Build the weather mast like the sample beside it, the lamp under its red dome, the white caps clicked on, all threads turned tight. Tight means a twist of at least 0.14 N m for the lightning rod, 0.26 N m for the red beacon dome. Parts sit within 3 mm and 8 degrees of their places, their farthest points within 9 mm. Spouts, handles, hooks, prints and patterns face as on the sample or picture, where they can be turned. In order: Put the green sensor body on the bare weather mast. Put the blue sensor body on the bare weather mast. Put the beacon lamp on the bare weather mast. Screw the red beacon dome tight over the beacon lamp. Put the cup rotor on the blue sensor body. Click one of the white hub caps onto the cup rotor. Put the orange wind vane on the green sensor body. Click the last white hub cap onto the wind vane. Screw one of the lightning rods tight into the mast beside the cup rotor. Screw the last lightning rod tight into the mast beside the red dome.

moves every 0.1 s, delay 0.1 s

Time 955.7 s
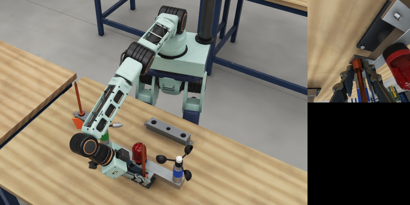C545 R492774423562578511482500598025e489694490

hold
hold
R499500500500503500500
R499500500500506500500
R500500500500507500500
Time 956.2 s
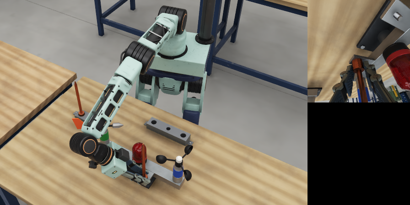C545 R491774423562578509485500599025e489691490

R500500500500506500500
R500500500500505500500
hold
R500500500500502500500
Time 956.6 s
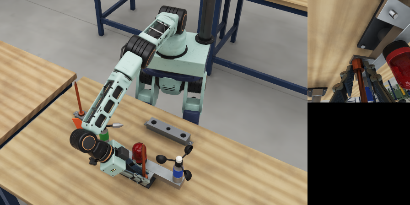C545 R491774424563578505491501600026e490687491

hold
hold
R500500500500501500513
hold
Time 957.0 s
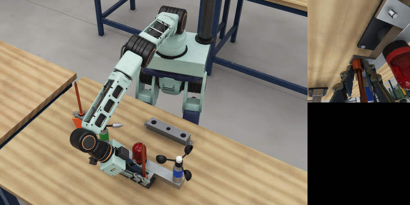C545 R491774424563578505492501600029e490687491

hold
hold
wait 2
R500498500
R500493500
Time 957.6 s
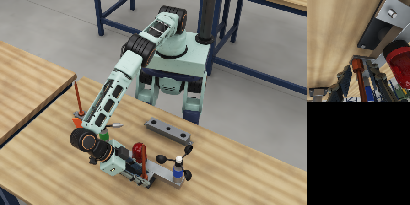C545 R491773423563578504493501600039e490687491

R500485500
R500475500
R500465500e506483503
R500458501
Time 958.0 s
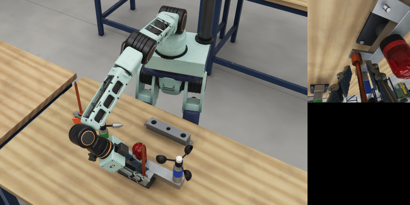C545 R491765423563578504493501600039e491681492

R501456500
R500457501501500501500
R500461500500500504500
R502470500499500510500
